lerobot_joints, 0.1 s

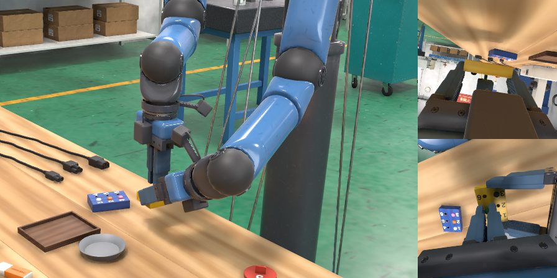R joints -48 31 61 0 -92 50, 440 182 91, 0 0 -100, 3 100 0, 8. L joints 26 11 66 53 -107 64, 440 205 70, -3 -87 -50, 100 -3 0, 74. Torso joints 770. Camera 1088 1144 579, -59 -74 -33, -79 61 5
{"right_j1.pos": -47.9, "right_j2.pos": 30.9, "right_j3.pos": 60.8, "right_j4.pos": -0.1, "right_j5.pos": -91.8, "right_j6.pos": 49.7, "right_grip.pos": 9, "left_j1.pos": 26.4, "left_j2.pos": 11.2, "left_j3.pos": 66.5, "left_j4.pos": 52.9, "left_j5.pos": -107.2, "left_j6.pos": 64.3, "left_grip.pos": 79, "t1.pos": 769.9}

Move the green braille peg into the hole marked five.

{"right_j1.pos": -47.9, "right_j2.pos": 31.0, "right_j3.pos": 60.5, "right_j4.pos": -0.1, "right_j5.pos": -91.5, "right_j6.pos": 49.7, "right_grip.pos": 0, "left_j1.pos": 26.4, "left_j2.pos": 11.3, "left_j3.pos": 66.5, "left_j4.pos": 52.9, "left_j5.pos": -107.2, "left_j6.pos": 64.2, "left_grip.pos": 66, "t1.pos": 769.9}
